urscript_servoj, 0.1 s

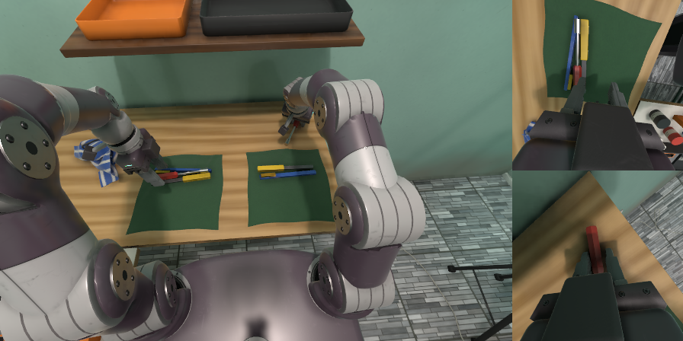R joints -2 23 37 68 -30 30 55, 605 -222 777, 42 -23 -88, -49 -87 0, 30. L joints 13 -1 17 112 12 56 -111, 360 217 863, -2 -17 -98, -100 4 1, 44. Torso joints 497. Base. Head -6 56. Camera 12 -7 1361, 55 -5 -83, -10 -100 0
servoj([-0.0415, 0.4054, 0.6483, 1.1858, -0.5204, 0.5272, 0.9638]) # right
rq_move(172) # right
servoj([0.2188, -0.0137, 0.2952, 1.9522, 0.2028, 0.9709, -1.9449]) # left
rq_move(135) # left
set_torso([0.497])
set_base([0.000, 0.000, 0.0000])
set_head([-0.0989, 0.9797])

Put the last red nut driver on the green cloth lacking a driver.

servoj([-0.0401, 0.4099, 0.6467, 1.1833, -0.5159, 0.5250, 0.9604]) # right
rq_move(173) # right
servoj([0.2186, -0.0128, 0.2948, 1.9512, 0.2026, 0.9716, -1.9444]) # left
rq_move(134) # left
set_base([0.000, 0.000, -0.0001])
set_head([-0.0969, 0.9790])
